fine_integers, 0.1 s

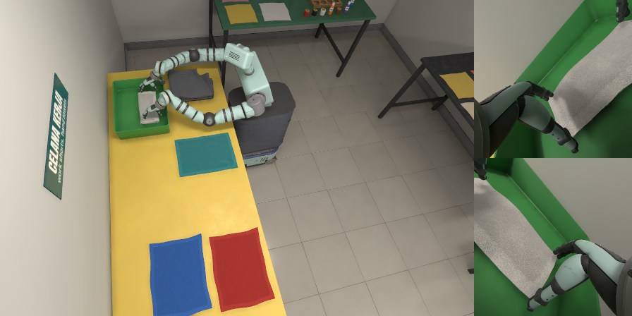R 782 -134 52, 5 0 -100, 100 0 5, 81, tips 13 -11 103, 18 90 104, 3 90 105. L 781 87 52, 5 0 -100, -100 1 -5, 81, tips 13 11 103, 18 -88 105, 3 -90 105. Base. Camera 674 1283 1532, -20 -46 -87, -96 26 9
78189,-13429,5212,21991,21966,549,8060,1301,-1104,10309,1762,8953,10379,324,8993,10503,78075,8729,5246,-21876,22011,-608,8060,1293,1051,10299,1798,-8751,10479,325,-8993,10484,0,0,0

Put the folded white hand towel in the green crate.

78236,-13348,5227,21989,21967,551,8060,1292,-1159,10316,1724,9019,10369,331,9016,10499,78078,8732,5248,-21876,22010,-608,8060,1296,1076,10383,1769,-9018,10437,373,-9006,10555,0,-13,-1
